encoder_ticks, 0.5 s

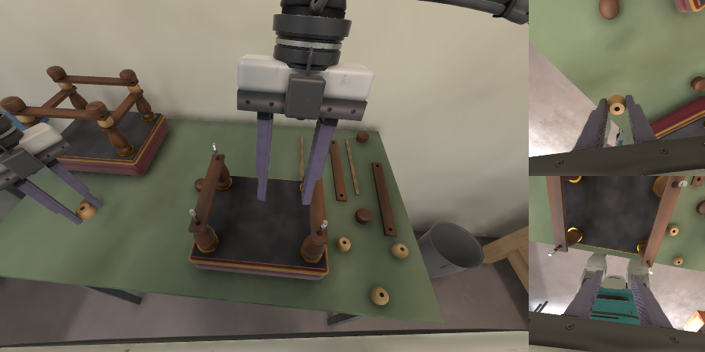R joints 107 24 -87 103 -55 94 -92, 318 -35 281, -29 8 -95, -11 -99 -5, 52. L joints 99 77 -101 106 -75 88 -97, 374 360 145, -14 -20 -97, 82 -58 0, 32. Torso joints 377. Base. Camera 145 -2 539, 62 -2 -79, -3 -100 0
3267,2315,1062,3221,1427,3119,1005,52,3170,2924,899,3253,1199,3055,942,32,377,0,0,2048

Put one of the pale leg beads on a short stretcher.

3205,2588,1038,3420,1443,3162,924,52,3280,2773,928,3408,1306,3047,1245,0,378,0,0,2048
